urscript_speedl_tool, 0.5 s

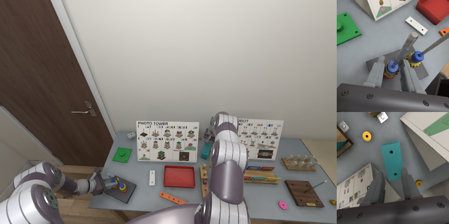R 285 848 575, -1 100 -1, -89 0 46, 35. L -321 865 329, 56 71 42, 61 -1 -79, 35. Base. Head -17 43. Camera 1746, 0 69 73, 100 0 0

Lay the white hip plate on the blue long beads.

speedl(in_tool([0.000, 0.000, 0.000, 0.00, 0.00, 0.00]), a=5) # right
rq_move(161) # right
speedl(in_tool([0.030, 0.001, -0.036, 0.00, 0.00, 0.00]), a=5) # left
rq_move(111) # left
set_base([0.000, 0.000, 0.000])
set_head([0.00, 0.00])
